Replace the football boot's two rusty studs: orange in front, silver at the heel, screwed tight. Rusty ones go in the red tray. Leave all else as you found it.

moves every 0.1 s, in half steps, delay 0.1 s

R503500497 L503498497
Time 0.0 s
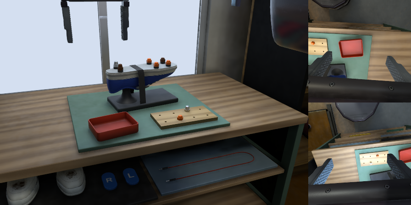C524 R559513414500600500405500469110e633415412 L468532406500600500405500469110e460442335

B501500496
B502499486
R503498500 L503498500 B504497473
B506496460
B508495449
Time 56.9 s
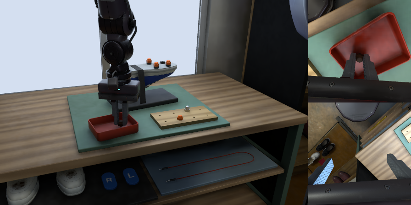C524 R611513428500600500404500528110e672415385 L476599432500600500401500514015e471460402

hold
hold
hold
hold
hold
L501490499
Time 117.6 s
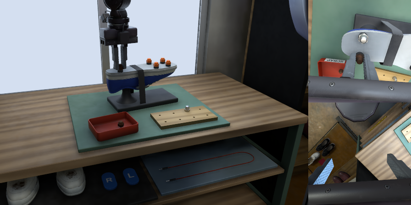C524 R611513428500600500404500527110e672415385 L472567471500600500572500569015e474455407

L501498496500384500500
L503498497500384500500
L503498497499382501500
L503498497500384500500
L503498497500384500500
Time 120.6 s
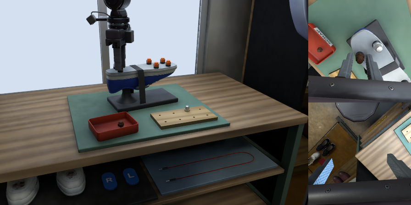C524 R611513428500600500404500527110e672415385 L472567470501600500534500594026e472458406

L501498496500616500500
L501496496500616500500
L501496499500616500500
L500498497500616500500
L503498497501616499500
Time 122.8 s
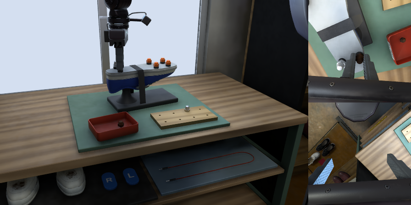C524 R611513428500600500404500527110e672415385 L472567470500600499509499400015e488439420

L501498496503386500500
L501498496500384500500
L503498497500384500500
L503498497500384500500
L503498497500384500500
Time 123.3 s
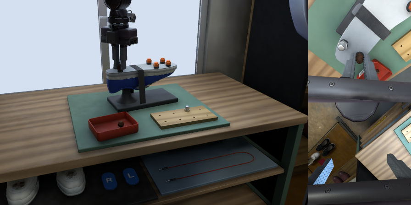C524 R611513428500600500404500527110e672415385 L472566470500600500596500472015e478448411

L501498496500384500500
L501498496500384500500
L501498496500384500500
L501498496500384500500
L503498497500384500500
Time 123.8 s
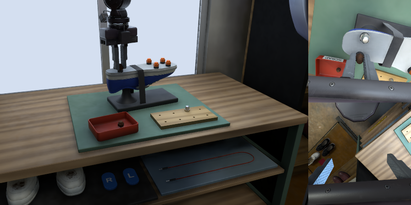C524 R611513428500600500404500528110e672415385 L472566470500600500575500566015e474454407

L503498497500384500500
L501498496500384500500
L501498496500382500500
L501498496500382500500
L501498496500384500500
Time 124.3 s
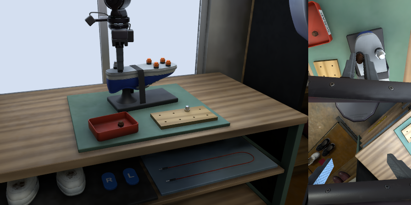C524 R611513428500600500404500528110e672415385 L472566471500600500473500596015e471460404

L501498496500384500500
L501498496500384500500
L501498496500384500500
L501498496500386500500
L501498496500390500500
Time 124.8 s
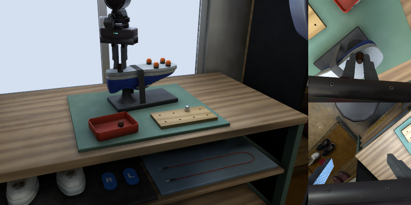C524 R611513428500600500404500528110e672415385 L472566471500600500402500518015e470464403

L501498496500404500511
L503498497500442500500
hold
L503498497500498500500
hold
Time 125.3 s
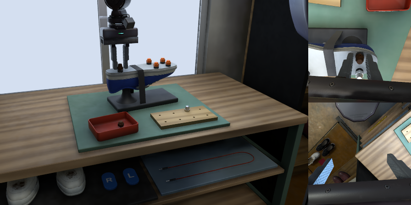C524 R611513428500600500404500527110e672415385 L472566470500600500407500462026e470466403

hold
L500498497500506500500
L500498497500540500500
L501498496500578500500
L501498496500602500500
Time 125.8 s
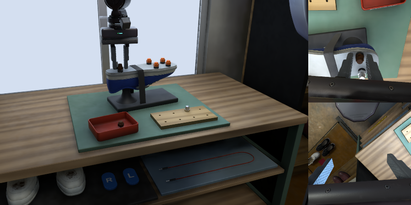C524 R611513428500600500404500527110e672415385 L472566470500600500400500492026e470465403

L501496499501612499500
L503496497500616500500
L501498496500618500500
L501498499500616500500
L501498499500616500500
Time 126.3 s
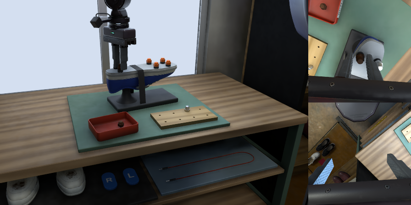C524 R611513428500600500404500527110e672415385 L472566470500600500448500585026e471462404

L501498496500616500500
L500498497501616499500
L500496497501616499500e511478514
L503496497500616500500
L501498496501616501500
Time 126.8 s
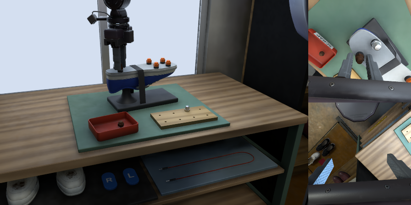C524 R611513428500600500404500527110e672415385 L472566470500600499554500584026e473456407

L500498497501616499500
L500498497500616500500
L501498499500616500500
L503498497500616500500
L501496496501616499500
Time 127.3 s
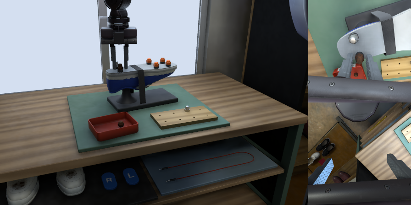C524 R611513428500600500404500528110e672415385 L472567470500600499600500500026e476451410

L500496497501616499500
L500498497500616500500
L503498497500616500500
L503496497500614500500
L500496497500608500500
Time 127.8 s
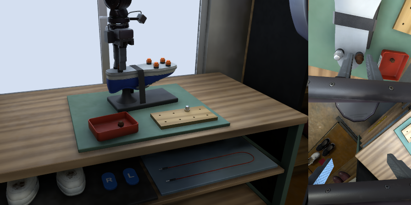C524 R611513428500600500404500527110e672415385 L473566470500600499544499410026e483443416

L500498497501594499474
L500498497501558499500
L501498496500524500500
hold
hold
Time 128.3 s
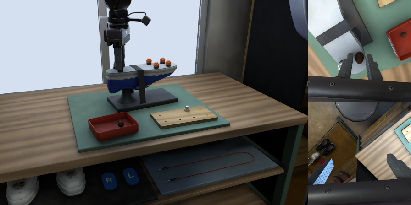C524 R611513428500600500404500528110e672415385 L472566470500600500486500401016e489439421

hold
hold
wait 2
L500498497501458501500
L500498497501414501500
L501498496500394500500
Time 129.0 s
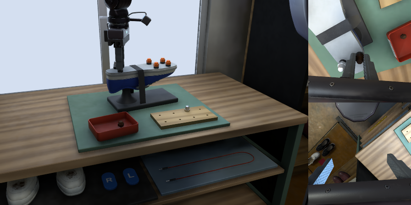C524 R611513428500600500404500528110e672415385 L472566470500600500509500400015e486440418

L501498496500388500500
L501498496501384501500
L501498496501384501500
L501498496500384500500
L501498496500384500500
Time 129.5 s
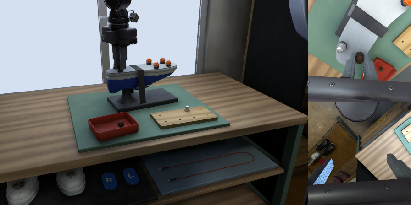C524 R611513428500600500404500528110e672415385 L472566471500600500592500462015e478448411

L501498496500384500500
L501498496500384500500
L501498496499384501500
L501498496499384501500
L501498496500384500500
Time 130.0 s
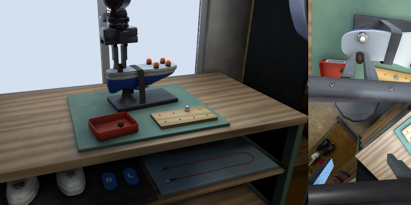C524 R611513428500600500404500527110e672415385 L472566471500600500575500566015e473456406

L501498496500384500500
L501498496500384500500
L503498497500384500500
L503498497500384500500
L503498497500384500500
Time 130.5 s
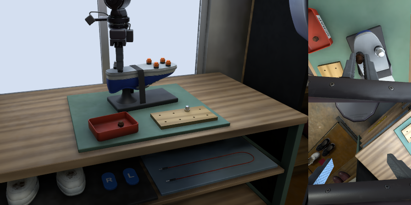C524 R611513428500600500404500527110e672415385 L472566470500600500473500596015e471461404

L503498497500382500500
L503498497500384500500
L503498497500384500500
L503498497501384499500
L503498497501390499500
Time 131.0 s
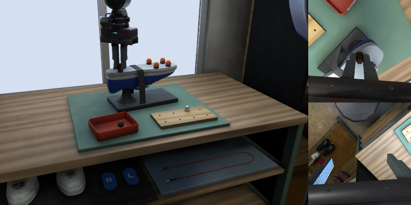C524 R611513428500600500404500527110e672415385 L472566470499600500402499518015e470465403

L503498497500404500511
L503498497500442500500
hold
hold
hold
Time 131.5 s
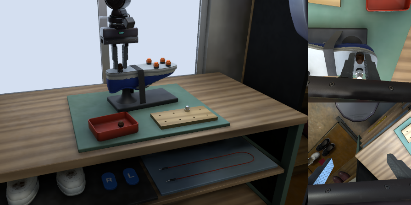C524 R611513428500600500404500528110e672415385 L473566470500600500407500462026e470466403

L500498497500500500500
L500498497500506500500
L500498497500540500500
L500498497500578500500
L501498496500602500500
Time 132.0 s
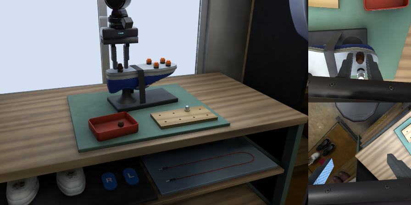C524 R611513428500600500404500528110e672415385 L472566471500600500403500475026e470466403

L503496497501612499500
L503496497500616500500
L500498497500616500500
L500498497500616500500
L500498497500616500500
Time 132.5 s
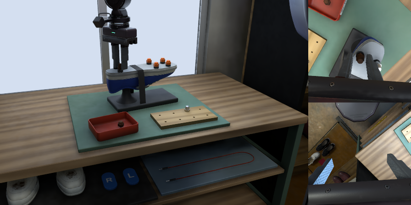C524 R611513428500600500404500527110e672415385 L472566470500600500430500571026e470463404

L503498497500618500500
L501498499501616499500
L500498497500616500500
L501496496500616500500e511478514
L501496496501616499500
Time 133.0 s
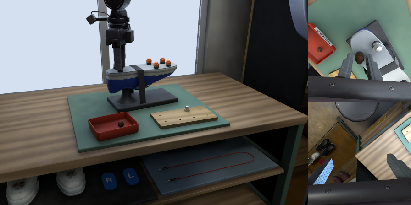C524 R611513428500600500404500528110e672415385 L472566470500600499544501590026e473457406

L503498497501616499500
L501498499501616501500
L500498497500616500500
L500498497500618500500
L501498499501616499500
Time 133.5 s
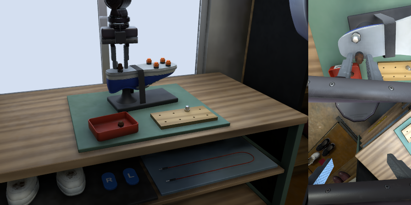C524 R611513428500600500404500528110e672415385 L472566470500600499600500500026e477450411

L503496497501616499500
L501496496500616500500
L501498496500616500500
L501498499500614500500
L500498497500606500500
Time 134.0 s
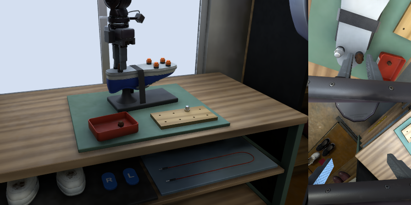C524 R611513428500600500404500527110e672415385 L473566470500600500553500415026e483443415

L501498496500594500474
L500496497501560499500
L500496497501524499500
hold
hold
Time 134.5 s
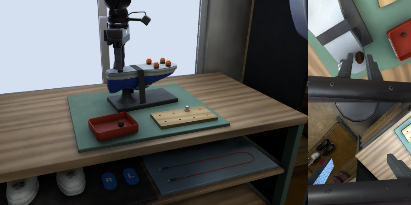C524 R611513428500600500404500528110e672415385 L472566470500600500486500401017e488439420

hold
hold
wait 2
L503498497500458500500
L503498497500414500500
L503498497500394500500
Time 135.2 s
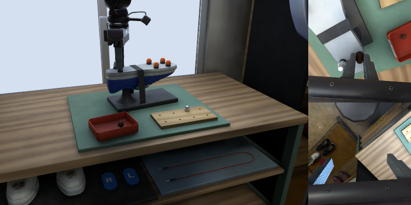C524 R611513428500600500404500527110e672415385 L472566470500600500509500400015e486441418

L501498496500386500500
L501498496500384500500
L503498497500384500500
L503498497500384500500
L503498497500384500500
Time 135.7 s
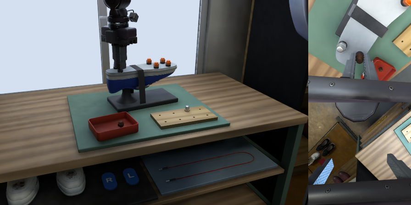C524 R611513428500600500404500527110e672415385 L472566470500600500593500462015e478449411

L503498497500384500500
L501498496500384500500
L501498496500384500500
L503498497500384500500
L503498497500384500500
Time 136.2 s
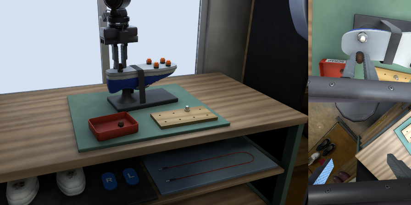C524 R611513428500600500404500528110e672415385 L472566470500600500582500558015e474455407

L503498497500384500500
L501498496500384500500
L501498496500384500500
L501498496500384500500
L501498496500384500500
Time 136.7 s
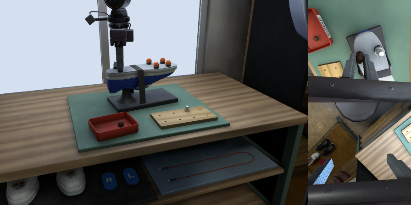C524 R611513428500600500404500528110e672415385 L472566470500600500484500599015e471461404

L501498496500384500500
L501498496500384500500
L501498496500384500500
L501498496500384500500
L501498496500390500500
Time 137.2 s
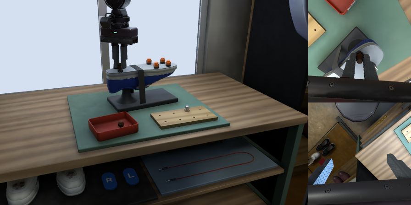C524 R611513428500600500404500528110e672415385 L472566471500600500402500518015e470465403

L501498496500404500511
L503498497500442500500
hold
hold
L500498497500506500500
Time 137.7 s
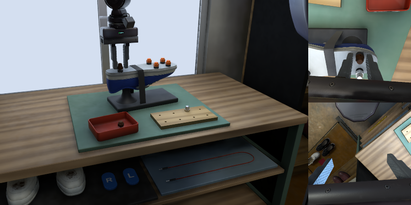C524 R611513428500600500404500527110e672415385 L472566470500600500407500462026e469466403

L500498497500540500500
L501498499500578500500
L503498497501602499500
L501498496501612499500
L500496497501616501500
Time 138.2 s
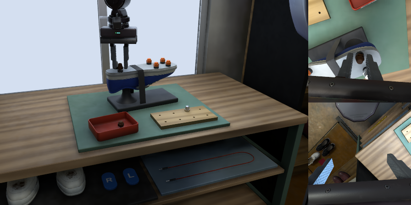C524 R611513428500600500404500527110e672415385 L472566470500600500401500513026e470465403

L500498497501616501500
L503498497500616500500
L503498497500616500500
L501498499500616500500
L500498497500618500500
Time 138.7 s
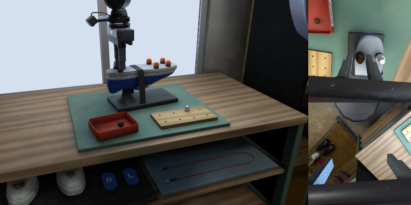C524 R611513428500600500404500528110e672415385 L473566470500600500478500598026e471461405

L500496497500618500500
L501496496500616500500
L501498496500616500500
L503498497501616499500e514476517
L501498499501616499500
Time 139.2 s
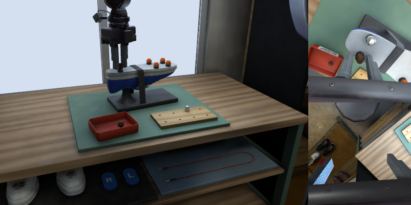C524 R611513428500600500404500527110e672415385 L473566470500600499579500562026e474455407

L500498497500616500500
L501498496500616500500
L501496496501616499500
L501496499501616499500
L500498497500616500500
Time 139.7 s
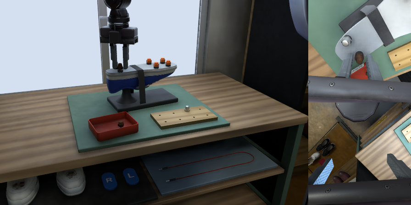C524 R611513428500600500404500528110e672415385 L472566470500600500590500456026e480447412

L503498497500616500500
L503498497500614500500
L500498497501608499500
L500496497501594499474
L500496497500558500500
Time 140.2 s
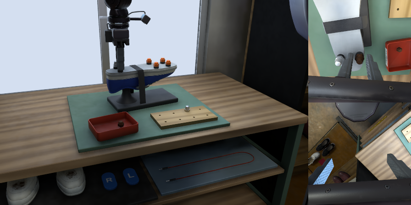C524 R611513428500600500404500528110e672415385 L473566470500600500514500401026e486441418

L501498496500522500500
L503498497500506500500
hold
hold
hold
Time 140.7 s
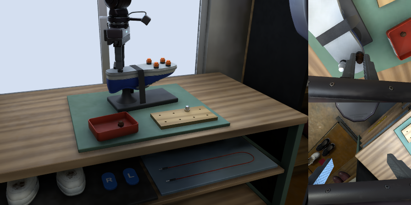C524 R611513428500600500404500527110e672415385 L472566470500600499486499401015e488439420

hold
hold
L501498496501458501500
L501498496501414501500
L501498496500394500500
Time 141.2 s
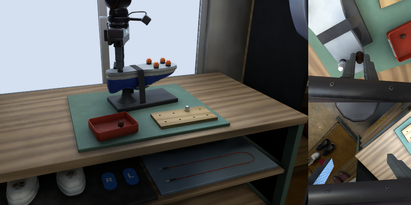C524 R611513428500600500404500528110e672415385 L472566470500600500509500400015e486441417

L501498496500386500500
L501498496500384500500
L501498496501384501500
L501498496501384501500
L501498496500384500500
